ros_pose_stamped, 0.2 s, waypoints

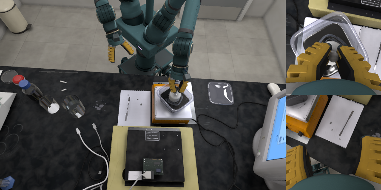R 455 292 277, 12 61 -79, 98 -19 0, 70. L 363 576 239, 32 37 -87, 75 -66 0, 7. Camera 764 790 970, -32 -35 -88, -76 65 1
right_pose: {position: {x: 0.4553, y: 0.2918, z: 0.2769}, orientation: {x: -0.730, y: -0.600, z: -0.253, w: 0.208}}
right_gripper: {position: 0.0702}
left_pose: {position: {x: 0.3625, y: 0.5758, z: 0.2391}, orientation: {x: -0.881, y: -0.401, z: -0.228, w: 0.103}}
left_gripper: {position: 0.0066}

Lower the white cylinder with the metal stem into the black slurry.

right_pose: {position: {x: 0.4552, y: 0.2918, z: 0.2769}, orientation: {x: -0.730, y: -0.600, z: -0.253, w: 0.208}}
right_gripper: {position: 0.0693}
left_pose: {position: {x: 0.3626, y: 0.5758, z: 0.2251}, orientation: {x: -0.881, y: -0.401, z: -0.227, w: 0.104}}
left_gripper: {position: 0.0010}
